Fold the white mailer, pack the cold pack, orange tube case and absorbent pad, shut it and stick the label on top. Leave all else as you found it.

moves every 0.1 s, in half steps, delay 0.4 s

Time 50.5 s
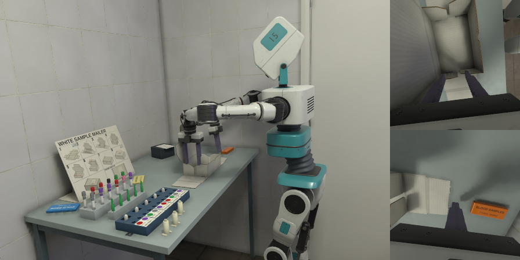C510 R534625726513599494544500590000e598542745 L490616640502600507590501456062e509537564

R493538496e487512489
R494528493e492506492
R491514490
R490508486
R492504484
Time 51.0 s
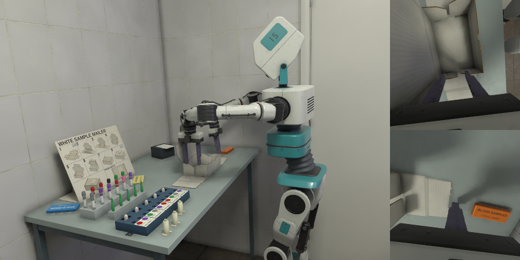C510 R533630725513599494543500590000e596545744 L490616640502600507590501456062e509537564

R491502482
R494496485
R492486485
R492476484
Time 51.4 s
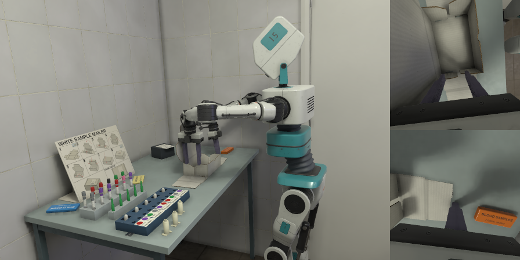C510 R532633724513599494543499590000e594546742 L490616640502600507590501456062e509537564

R489468482 L508528492496500493500
R485462475
R483456467
R480454460
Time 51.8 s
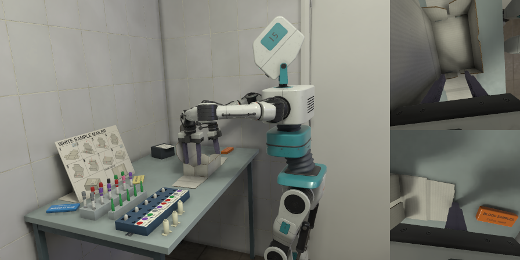C510 R532632722513599495543499590000e594545741 L491616640502600507590501456062e509537564

R479458458
R481472464
R485486473
R489504482
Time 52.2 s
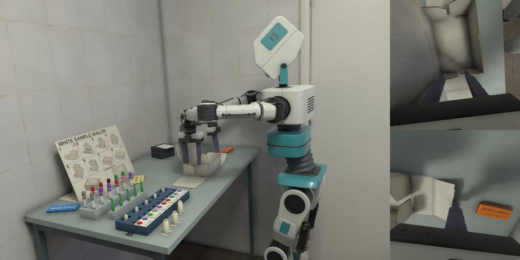C510 R531623720513599495543498590000e593541740 L491616640502600506590501456062e509537564

R492516485
R492498485e494492493
R490472484500500500500
R485458475
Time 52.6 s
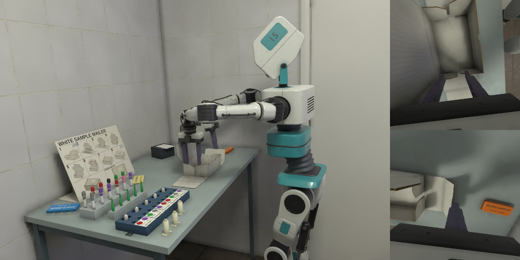C510 R528616713513599495542499591000e590539737 L491616640503600507590501456062e509537564

R478458462
R473462449
R469468442
R467480436
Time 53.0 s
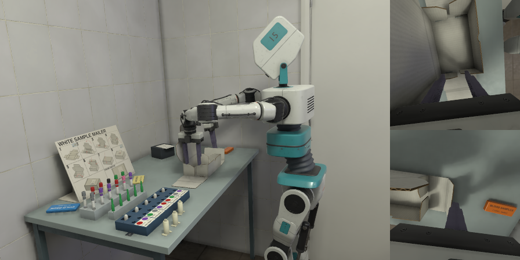C510 R526615710513599494542500591000e589537735 L491616640503600507590501456062e509537564

R465490437498500500525
R474500455497502503500e484496469
R483504475493502504540
R494508491489502505540
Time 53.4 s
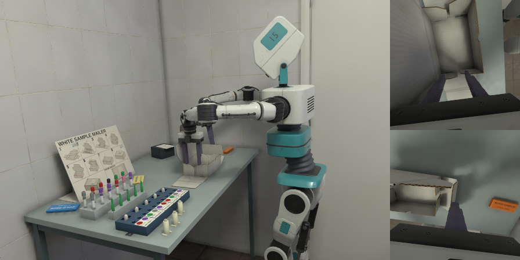C510 R521606700513599494542500591000e583534728 L491616640503600507590501456062e509537564

R498512499489502507540
R499516502489500505540
R496518499489500505540
R495522497489502505524
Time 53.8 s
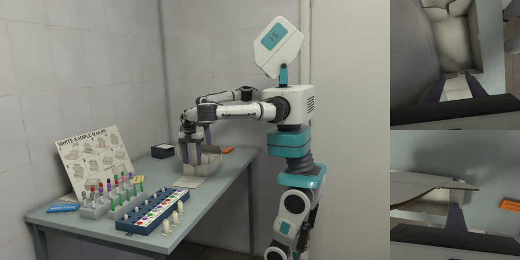C510 R517605689511599492543503590000e579534720 L491616640503600507590501456062e509537564

R497522497491502504500
R494524493493502504500
R493526489492502502500
R493526489492502502500
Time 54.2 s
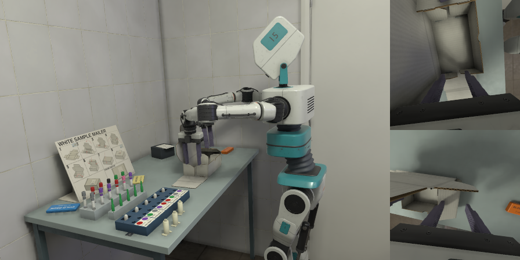C510 R516607689507598483543512589077e582536726 L491616640503600507590501456062e509537564

R490526486493502504472
R485516475
R482506468
R486502477
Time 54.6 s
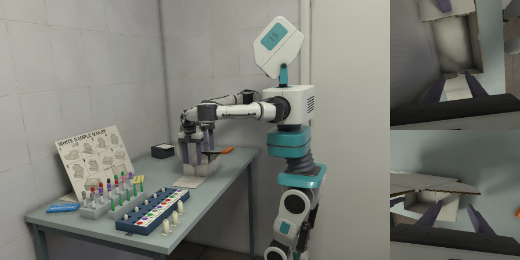C510 R516612687503597476544520587080e584540729 L491616640503600507590501456062e509537564

R494504493
hold
hold
hold
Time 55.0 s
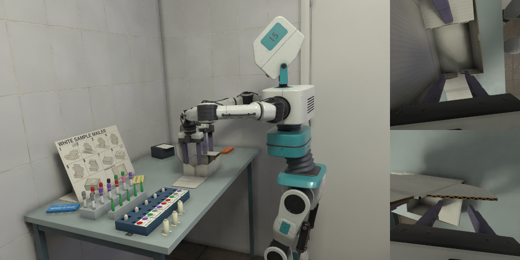C510 R513615682501596473544524586071e582543727 L491616640503600507590501456062e509537564

hold
R496514499511500510497
R494526501522498521495e513480519
R494530501527500524500
R497526503526500522500
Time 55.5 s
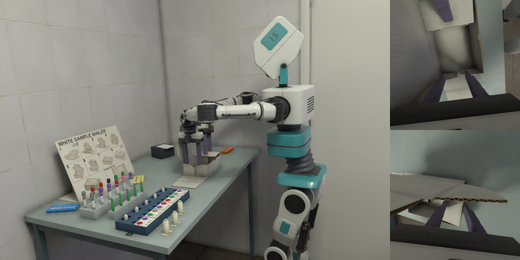C510 R513615681502596473544523586053e582543726 L491616640503600507590501456062e509537564

R500526506528500522486
R503524512528502522483
R500526508526504522500
R500528506522504523494e492484485
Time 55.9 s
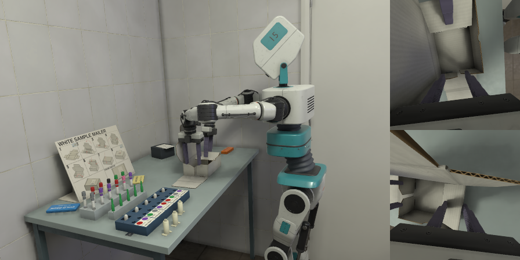C510 R512619681486598489541516590048e583539729 L491616640502600507590501456062e509537564

R500526506523504525496
R500528508521504526490
R503522514519502526489
R504510517517500525490
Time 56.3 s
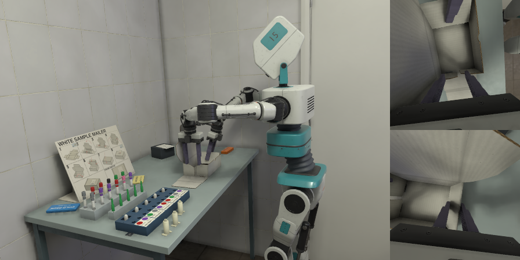C510 R513624684468594510541504591028e583535728 L490616640502600507590501456062e509537564

R504504516510502514500
R501502514505502503490
R501502512501502498490
R501502512501502498490
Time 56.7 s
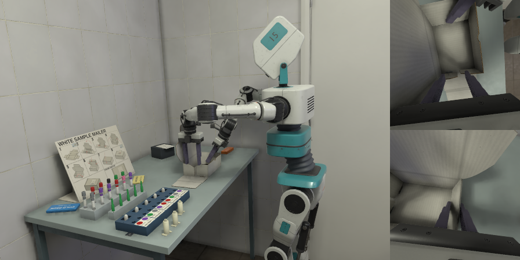C510 R513627684448582523542501591025e581534725 L491616640502600507590501456062e509537564

R501502512503502497490
R499502511503502497492 L506524490
R498500509501502498492 L507508488496498493500
R498500509501502498493 L511490487496494493500
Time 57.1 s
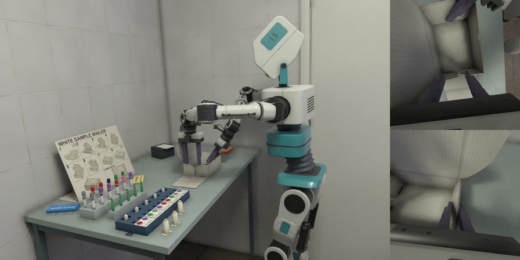C510 R514627685444579524541502591019e582535725 L491616640503600507590501456062e509537564

R500500506502502500493 L511466495497482495500
R500500502502502500494 L508448508499466494500
R500500502502502500494 L510464516500452494500
L511486520502444493500
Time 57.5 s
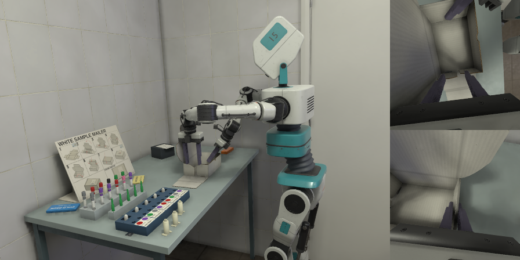C510 R514627686445580525542501591013e582534725 L491615639504600506590499457062e509537564

R498502500500500500495 L513496519502440491500
R498500500500500500495 L512498522500440492500
R500500500500500500495 L512498522500440494500e500492506
R500500500e499494494 L511496520502440493540e500490502
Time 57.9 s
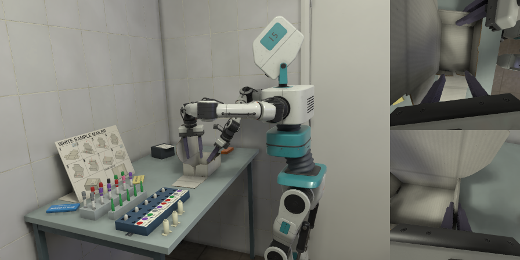C510 R514627686445580526543500590010e582534725 L493607641506600508599495485062e510534563

L511496520502440493540e500494502
L512496522502440493540e499496504
L513500526502440493540e499496504
L517504533504440491540
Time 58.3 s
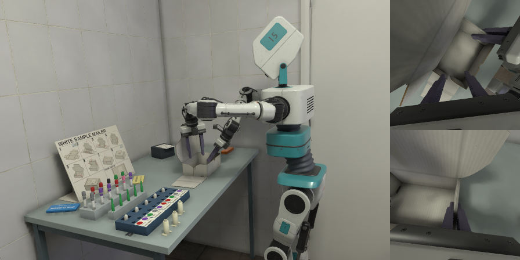C510 R514627686445580526543500590009e582535725 L496606646507599512595490530062e509534565

L524518556508448483540
L532532579513458478523
L534546584512468481500
L532552577511478485500e492528551
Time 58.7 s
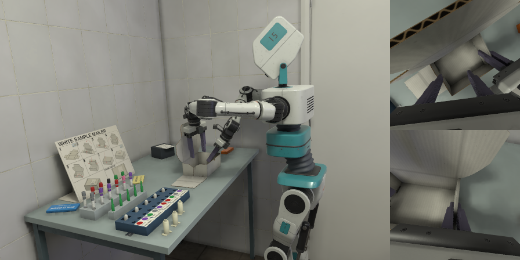C510 R514627686446580526542500591009e581533725 L499606651505598517570484569089e509533566

L520544548508488492500
R500502500 L506532517
R500510500 L498526499
R500520500 L497526495
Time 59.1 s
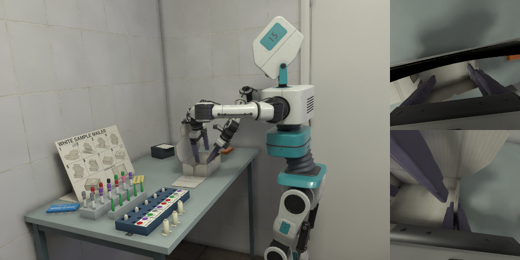C510 R514627686446580526542500591009e581533725 L506614668513596527544470585123e507537574

R502530500 L496534493
R501538498 L496540491
R501544498 L495542489
R502546500 L495544489
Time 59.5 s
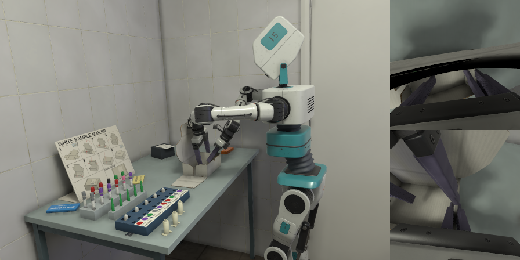C510 R513627686445580526543500591009e581534725 L507619672514594531540466585123e507541578

R502548500
hold
R503542497
L495540489
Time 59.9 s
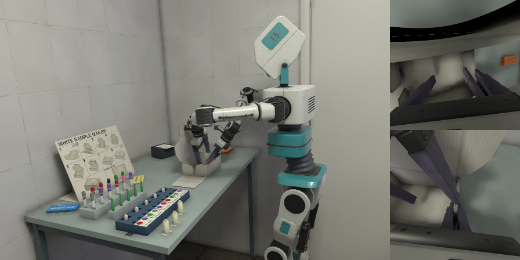C510 R513628686443577527543500590010e581535725 L507620672516592536539461583124e507543576

hold
R501538498
hold
R501538498 L495548487
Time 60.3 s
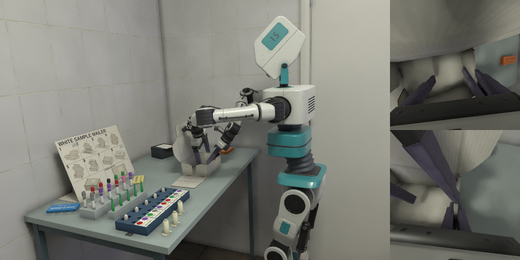C510 R513629686443578527543500590010e581537724 L507620672516591537539460583125e507544575

L495554487
R501538498 L494558485
R501540498 L494560485
L496560484
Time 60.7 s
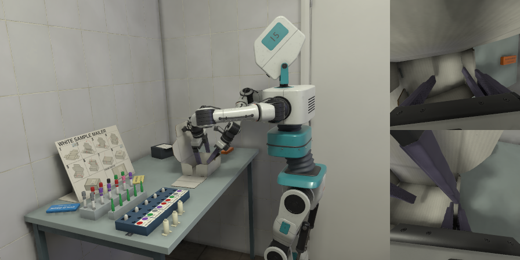C510 R513629686444578526543500590009e581537725 L507620672516591537539459583124e507544575

R501540498
hold
hold
hold
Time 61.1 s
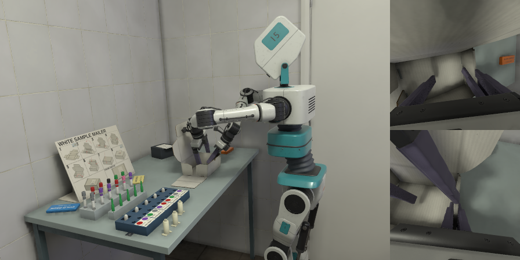C510 R513630686444579527543500590009e581537724 L507621672517590539539457581125e507545574

hold
R501538498 L496562483
R502540500 L496568483
L496570483
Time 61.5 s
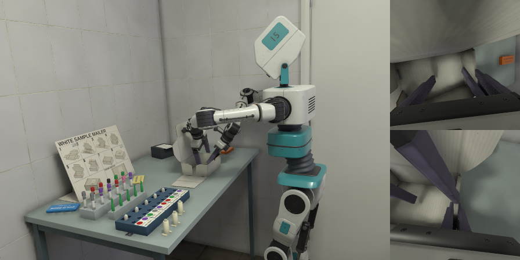C510 R513630686445579526543500590010e581537724 L507621672517590540539457581125e507545574

R501542498 L495572481471500509506
hold
hold
R500540500
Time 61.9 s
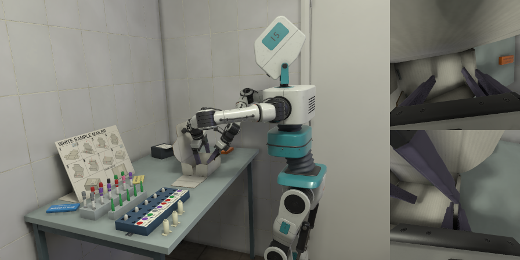C510 R513630686445579526543500590010e581537725 L507622672518590541539456581126e507546573

hold
hold
hold
hold
